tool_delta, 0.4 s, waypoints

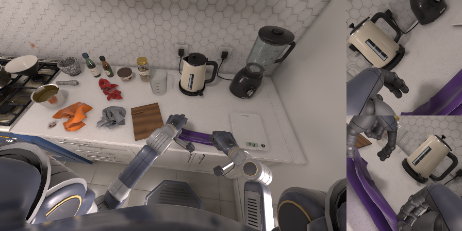R 193 601 232, -9 95 30, -28 -31 91, 0, tips 16 46 122, 21 59 125, 4 58 124, -13 55 121, -28 57 109. L 36 587 300, 10 97 21, -42 23 -88, 58, tips 15 -10 125, 23 -83 126, 6 -83 126, -10 -40 66, -21 -39 60. Base. Head 6 57. Camera 1095, 0 84 54, 100 0 0

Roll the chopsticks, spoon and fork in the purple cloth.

R500500500500500500501t501508497i500492498m500499500r500500500l500500500 L499495491500500500502t500501500i500499500m500499500r500500499l500500500 B500500500
